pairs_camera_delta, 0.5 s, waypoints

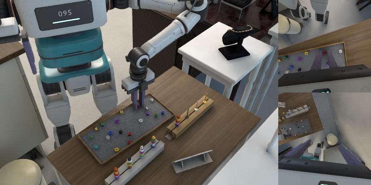R -378 -55 866, 0 70 72, -95 22 -21, 128. L -4 53 1272, 0 70 72, 82 -41 40, 22. Camera 966, 0 -70 -72

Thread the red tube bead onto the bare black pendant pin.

R: rotation rx=+0.0 ry=+0.0 rz=+0.0 | L: position x=+1 y=-7 z=-8 grip=-14
